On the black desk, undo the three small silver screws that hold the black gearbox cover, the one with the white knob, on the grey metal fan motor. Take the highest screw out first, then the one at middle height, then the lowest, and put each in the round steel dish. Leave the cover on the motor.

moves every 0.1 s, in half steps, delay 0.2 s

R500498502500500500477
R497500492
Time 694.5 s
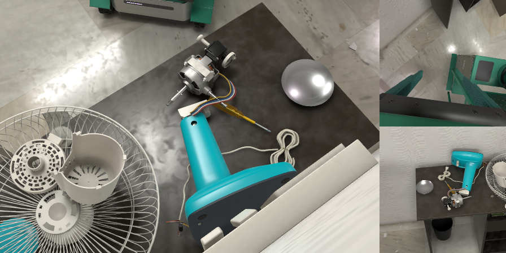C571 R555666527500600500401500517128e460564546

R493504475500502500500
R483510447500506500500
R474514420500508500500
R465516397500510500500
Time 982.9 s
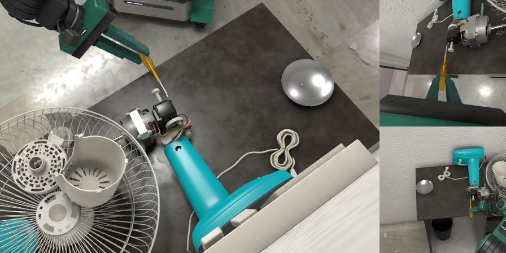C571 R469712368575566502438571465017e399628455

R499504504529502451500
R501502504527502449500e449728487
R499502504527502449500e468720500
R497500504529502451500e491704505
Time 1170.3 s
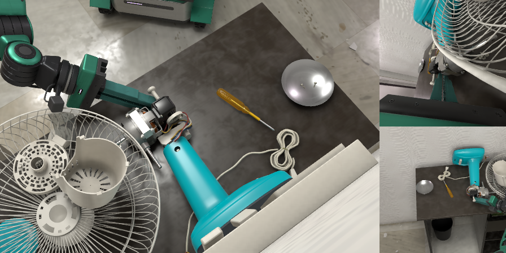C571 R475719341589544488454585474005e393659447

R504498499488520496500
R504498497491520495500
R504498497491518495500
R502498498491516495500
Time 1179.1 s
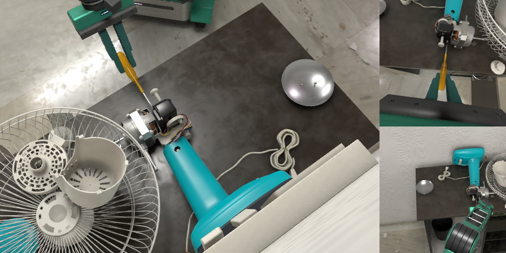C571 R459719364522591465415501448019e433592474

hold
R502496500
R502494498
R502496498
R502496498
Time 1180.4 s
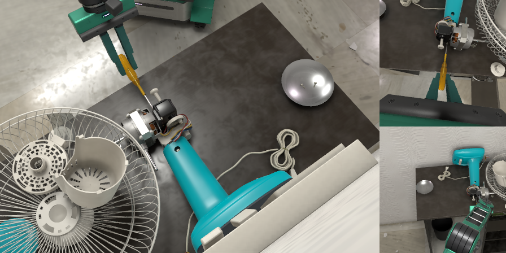C571 R460719362522591466415501447018e433593473

R502498498
hold
hold
R502496498
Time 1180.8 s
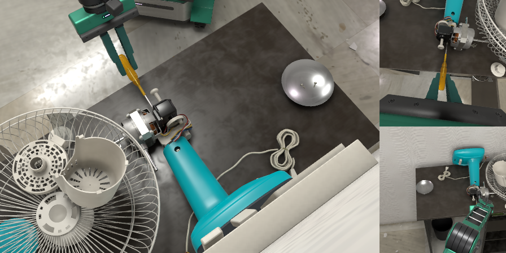C571 R460719362522591466415501447018e434593473

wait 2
R504496499490504515500e522512485
R504496499480504530500e555502495
R506494499472502547500
R503494496464500560500
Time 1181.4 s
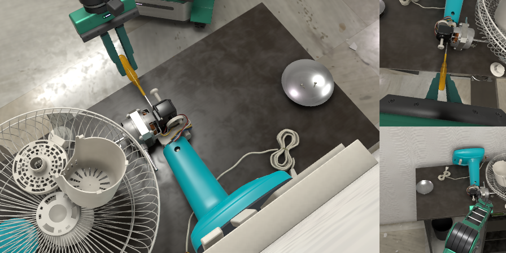C571 R460719362515591462414493449018e439591475

R502494498461500565500
R502494498461500567500
R502494498461500567500
R502494498459498567500
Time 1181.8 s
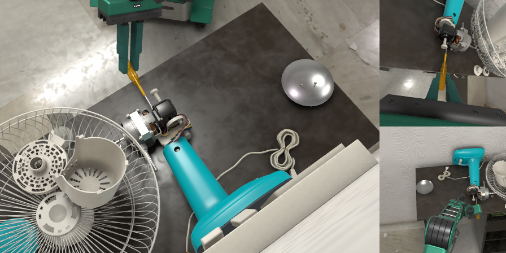C571 R460719362479578440427447457018e464592478

R502496498459498567500
R504496499461498567500
R504494499469498554500
R504496499477498539500
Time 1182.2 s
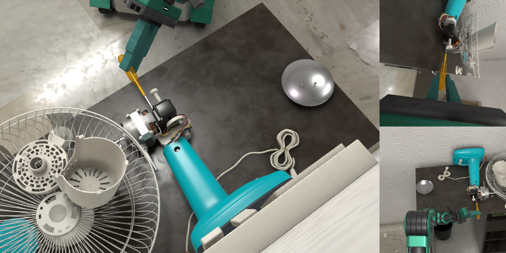C571 R459719362453546425456414475018e486606474

R504496499487498524500
hold
hold
R499498504
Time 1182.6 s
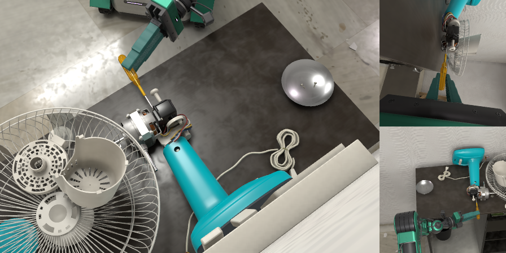C571 R459718362443516419484402491018e504628470

R495498507501498496500
R495498507510498483500
R495498507521500466500
R499500508531500448500e397388513
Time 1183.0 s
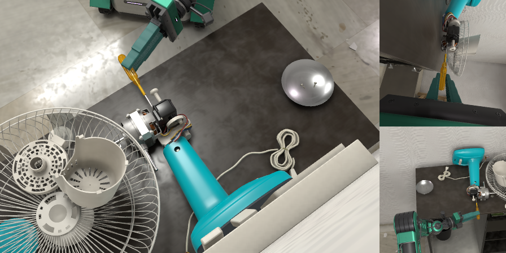C571 R459719362444518419483402490018e501624471

R501500506539500435500
R503498504544498427500
R504498503547498421500
R507498505547498421500
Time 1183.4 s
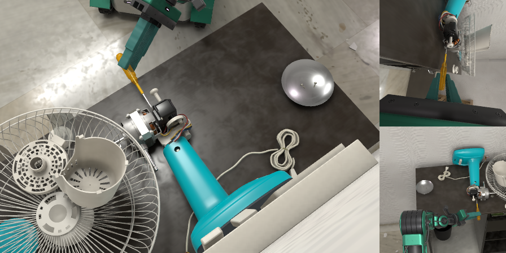C571 R458719363458555428447420470018e476597477

R503494504546498423500
R506496503544496425500
R502498502542496425500
R499498504542498425500
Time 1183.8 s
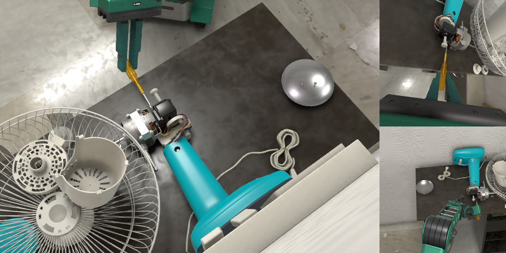C571 R459719363492585449419465453018e452589479

R499498504542498427500
R501498504539498431500
R496500503539500435500
R497498504534500440500
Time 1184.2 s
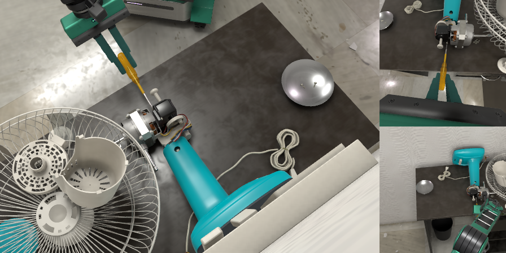C571 R460719364544587479418530451018e415604465

R497498504531500446500
R499498504529500447500
R499500504529500447500
R499502504529500449500
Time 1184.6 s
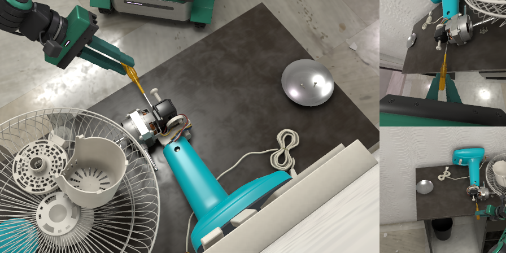C571 R460718364576565499439570464017e389634457

R499502504529502449500e458720480
R501500506529502451500e481702489
R501500506528500455500e505686491
R503500504518500470500
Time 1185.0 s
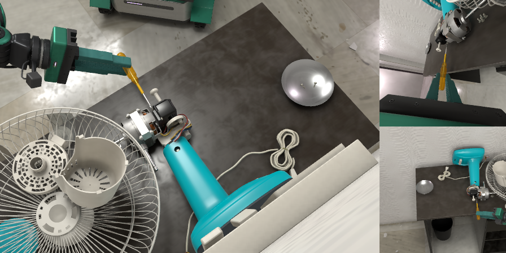C571 R460718364592539508464591478017e378662454

R502500502
R504496501
R504496503500500500500
hold
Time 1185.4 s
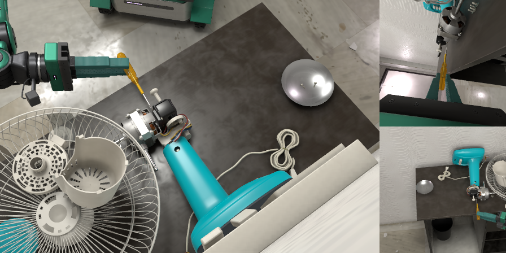C571 R460718364598516511485598491017e376684455

hold
hold
hold
hold
R504496503
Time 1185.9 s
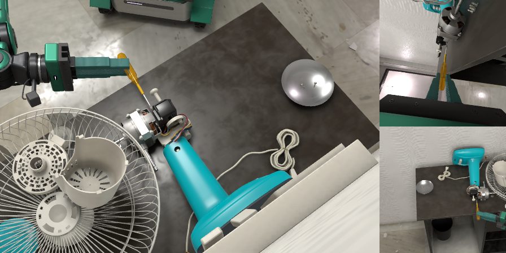C571 R460718364598516512485598492017e376684455

hold
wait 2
R501494504500498500500
R501494504500496500500
hold
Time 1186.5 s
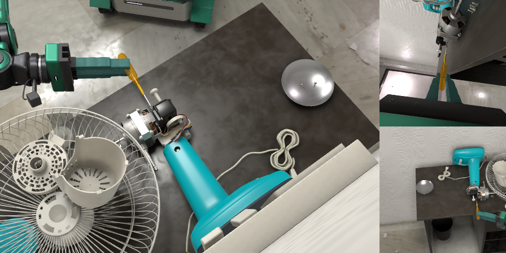C571 R461718364598516512485598492017e377684455

hold
R504494503
R504496501
R506496497
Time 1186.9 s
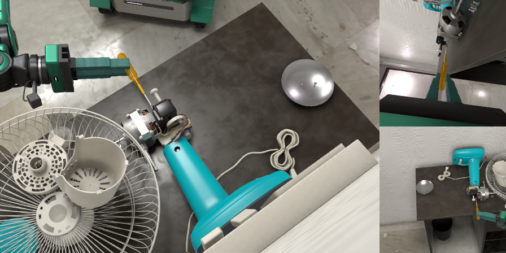C571 R461718364598516513485598492017e378685454

R506496497
R506496499
hold
hold
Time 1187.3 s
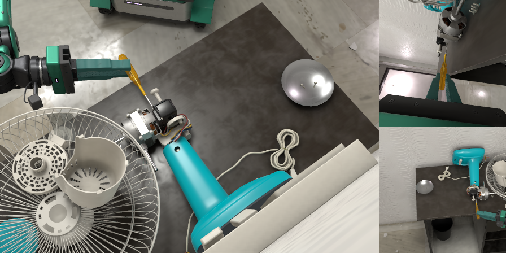C571 R461718363598516514485598492017e380685453

R506496499490502513500
R506496499482502528500
R504494497476502541500
R504496497472502547500
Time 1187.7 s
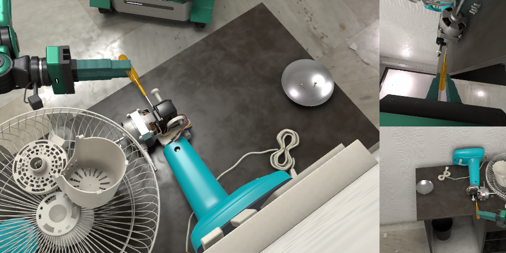C571 R461718363597522513479597488017e379677453

R504496497469502548500
R504496497469502548500
R503496496469500548500e591364500
R503496496467500552500e617366503
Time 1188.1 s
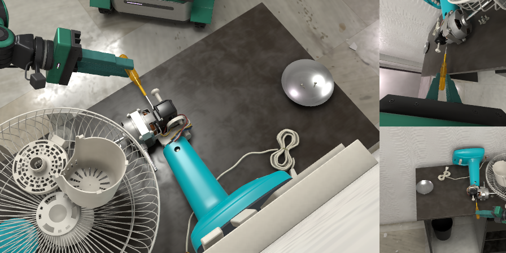C571 R461718363584554505450581471017e386642455

R503496496467500554500e634372512
R503496496466500556500
R503496496462500562500
R503496496459500565500
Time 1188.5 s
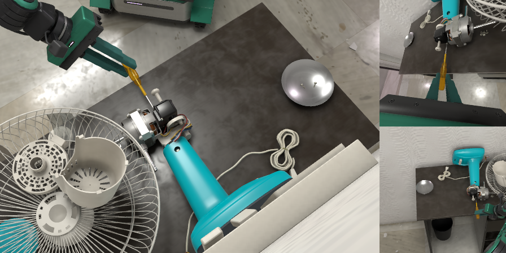C571 R461719363563577492428554458017e404617460

R503494496461500567500
R501494496461498567500
R501494496459498569500
R501496496459498567500
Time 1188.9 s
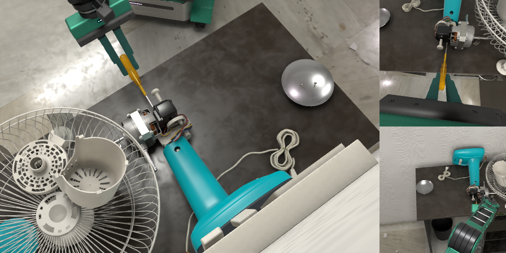C571 R461719363517592465413498450017e444591475

R503494496459498567500
R501494496459498567500
R503494496459498567500
R503494496461498567500
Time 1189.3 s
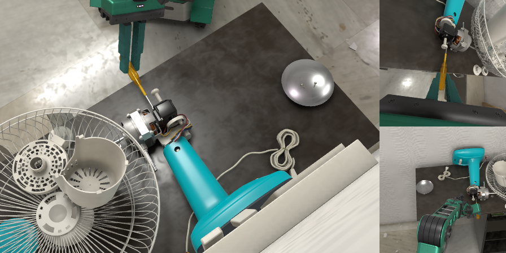C571 R460719362481580444425451456017e464591479

R503494496459498569500
R504494497461498565500
R504494497469498552500
R504494497479498536500
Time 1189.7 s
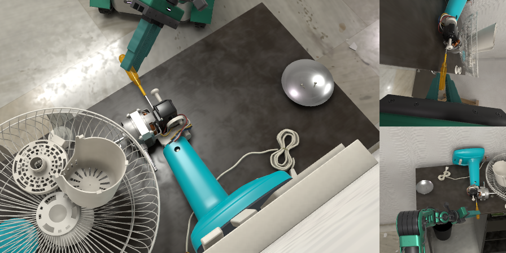C571 R460718362450544425458412476017e493608477

R504496497489496519500
hold
hold
R504498499498498500500
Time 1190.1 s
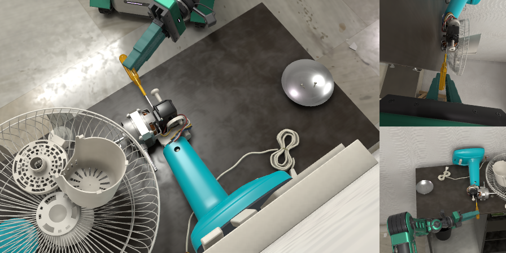C571 R460718362442516420485402491017e510629474

hold
hold
R500496502
R497496508501498496500
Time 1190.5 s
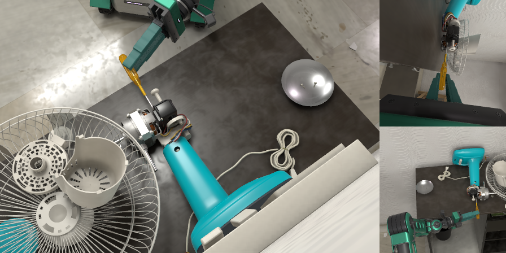C571 R460718362442516420485401492017e510630474

R495498509510498483500
R497498510521500466500
R497498506531500448500e396384506
R501500504539500435500e363372510
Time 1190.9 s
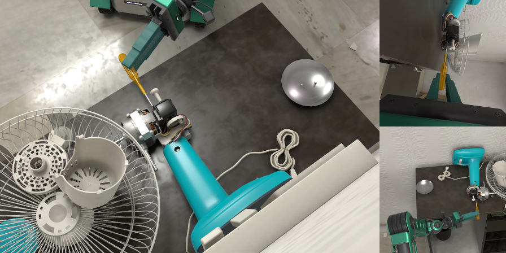C571 R459718363443521420480403489017e507625475

R501498504544500425500e336382507
R503498504547498421500e329412498
R503496504547498421500
R506496503544496425500
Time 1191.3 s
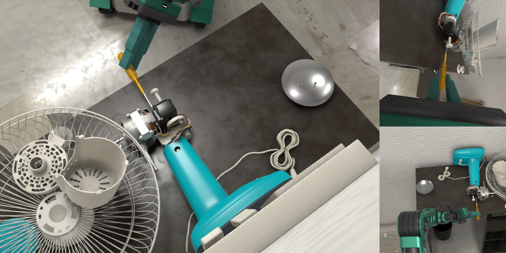C571 R459719363460561431442425468017e482598479

R504496503542496429500
R497496504542498429500
R499496504539498431500
R499498504539500431500
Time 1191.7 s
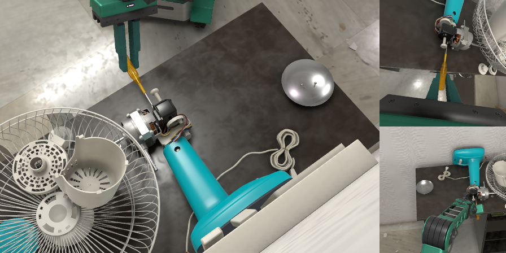C571 R460719364502590456416477451017e452589478

R499500504539500431500
R497500504537498432500
R496500503534498440500
R496500503531500446500
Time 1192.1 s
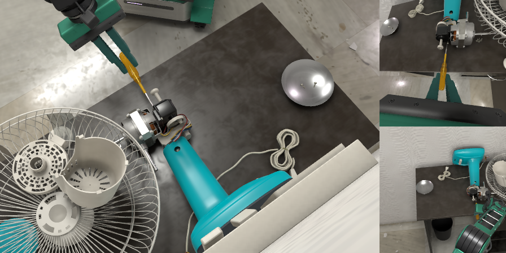C571 R461718364546587482418533453017e421602466

R499498504529500447500
R499500504529500449500
R499502504529500451500
R499502504529502451500e442722482
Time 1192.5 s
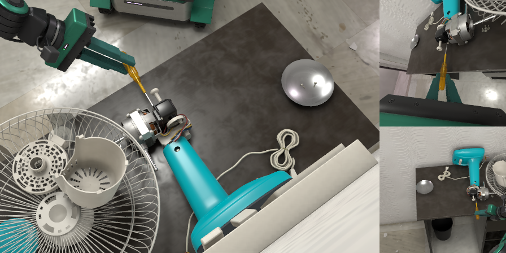C571 R461718364579561502443575466017e388641454

R499500506527502451500e465710491
R501498506526502453500e495694491
R501500506521500462500
R501500504513500478500
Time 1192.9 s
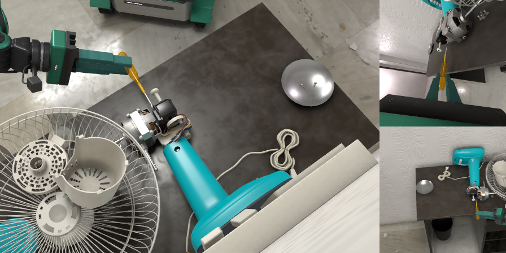C571 R461717364595530511472595483017e378675454

R506498503
hold
hold
hold
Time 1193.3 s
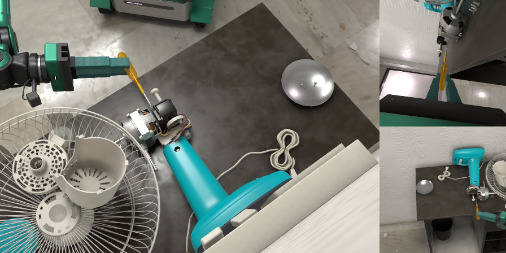C571 R461718364598516512485599492017e378685454

hold
hold
hold
R501498504500498500500
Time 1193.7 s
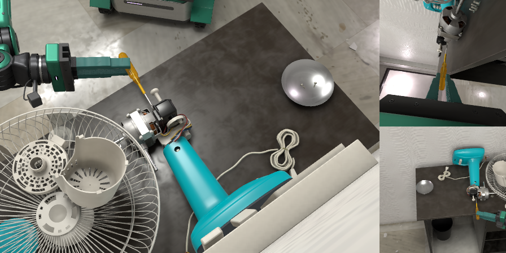C571 R461718364598516513485599492017e378685454

R502498502
hold
R502496502
R504496501
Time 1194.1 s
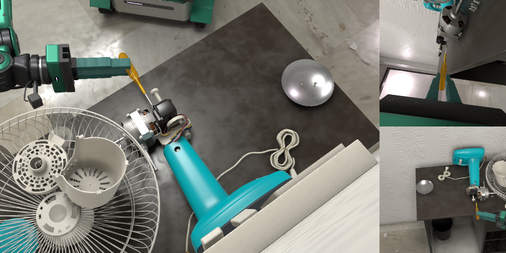C571 R461718364598516514485599492017e380686453

R506496499
R506496497
hold
hold
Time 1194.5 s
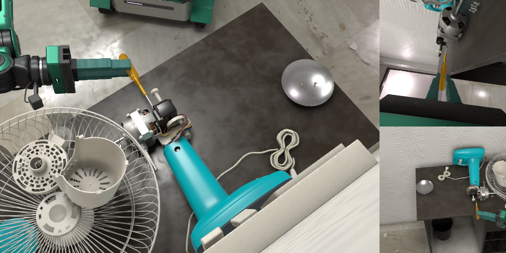C571 R461718363598515514486599492017e381687452

hold
R506496499492502515500
R506496499482502530500
R506494499476502541500
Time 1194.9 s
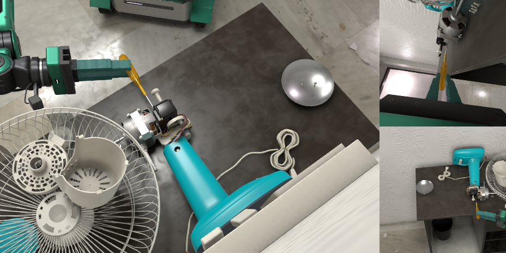C571 R461718363598515514486599491017e381687452

R506496497474502545500
R504494497472502547500
R504496497471502549500
R504496497472500547500
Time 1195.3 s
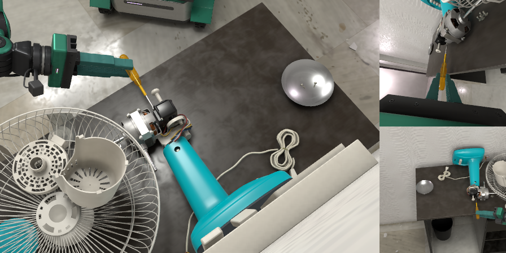C571 R461718363591541509461589477017e381662453

R504496497469500550500
R504496497469500552500e632374511
R504496497466500556500
R504496497464500560500
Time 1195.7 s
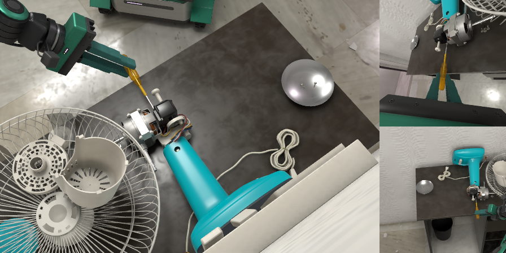C571 R461719363568573495431561460017e405618458

R503496496461500565500
R503494496461500565500
R503494496461498565500
R501496496461498565500
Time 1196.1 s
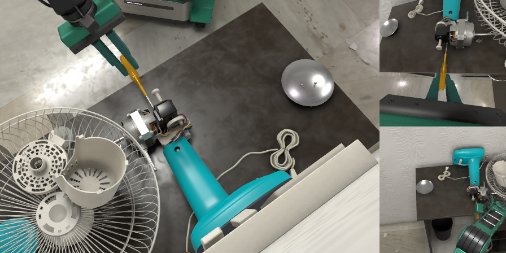C571 R461719363536590476415521451017e430598468

R503494496459498567500
R503494496459498567500
R503494496461498567500
R503494496459498569500
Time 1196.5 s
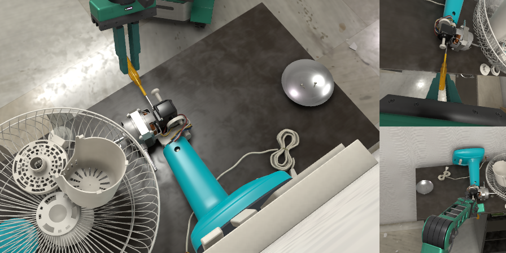C571 R461719362489585448420461454017e465590480

R503494496459498569500
R504494499459498569500
R504494497461498567500
R504494497467498554500
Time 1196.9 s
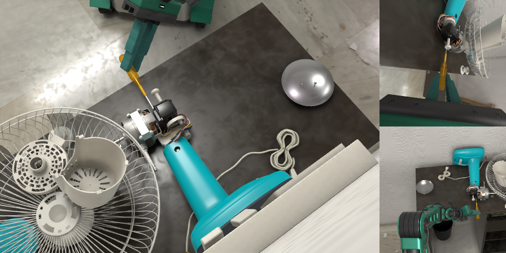C571 R460718362458558430445422468017e487601480

R504496497474498541500
R504496497487498524500
R504496499495498509500
hold
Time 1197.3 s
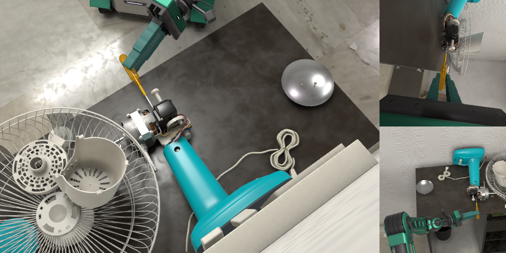C571 R460718362441518421483402491017e513631477

hold
R500496502
R495498507500496500500
R492498511
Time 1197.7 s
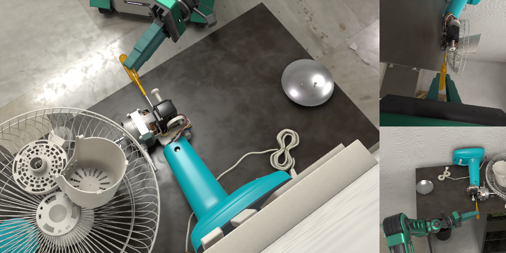C571 R460718362441516421485402492017e514631477

R492496513500498498500
R498496514505498493500
R504496515514496484500
R514494518526494471500e442410512
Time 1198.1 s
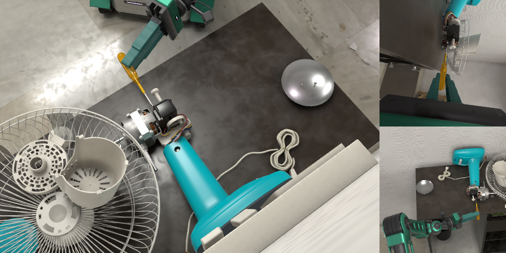C571 R459718364443516420485402491017e513629478

R521490521536490460500
R536488521545486449500
R544486516550484444500
R560484506547482448500
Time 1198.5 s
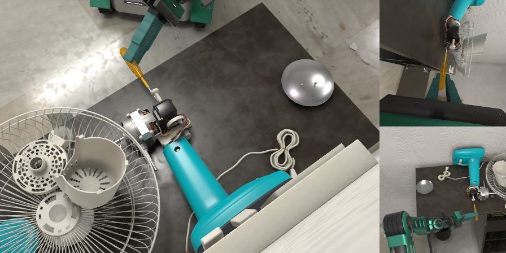C571 R462717367454545423464412470017e495602485

R570486491541484451500
R582492477536486458500
R590494463531488466500
R595498456526490469500
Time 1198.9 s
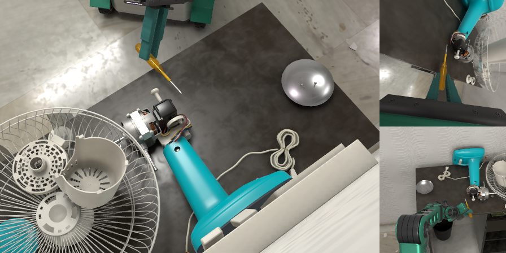C571 R475715367484578439442443442017e473588486

R597502452524490471500
R599504451524490471500
R597504452524492471500
R593506454524492471500
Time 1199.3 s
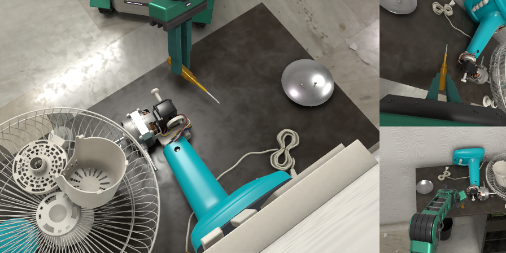C571 R496715358507589456437469428017e469597474

R588508457522492473500
R567514466517494478500
R545522478510496485500
R523526491505498493500
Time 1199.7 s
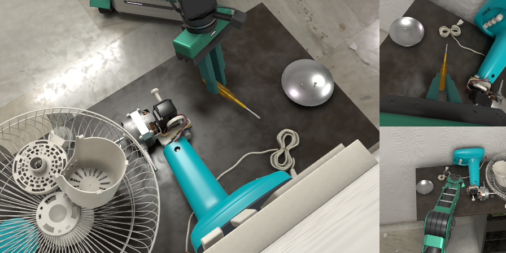C571 R515716348526593472438494422017e464613459

R510528499
R502524502500500498500
R500516502498500498519
hold
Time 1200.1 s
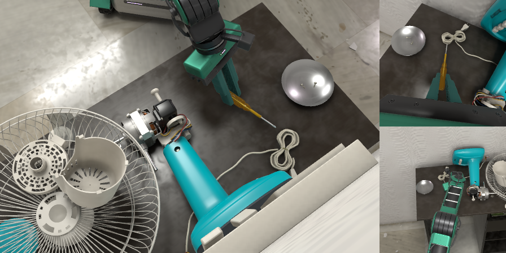C571 R519722346531592476439500421017e463619455

R499500504
hold
hold
R502492502
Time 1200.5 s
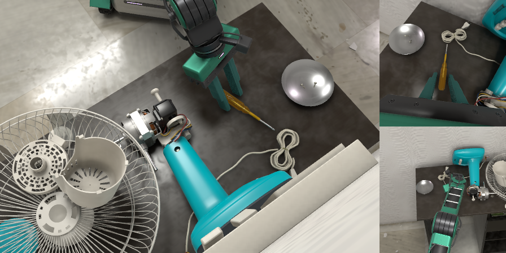C571 R519723346531592476439500421036e463619455

R502482502
R499464504
R497450506
R495440509
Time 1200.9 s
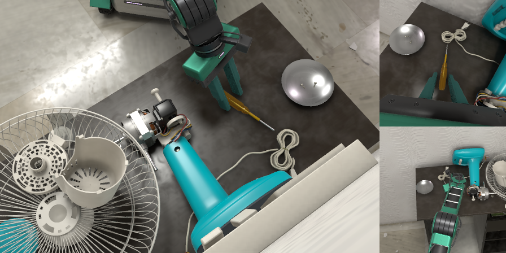C571 R519721346531592476439500421036e463618455

R492442511
R493452509
R493466509498500500500
R497482506
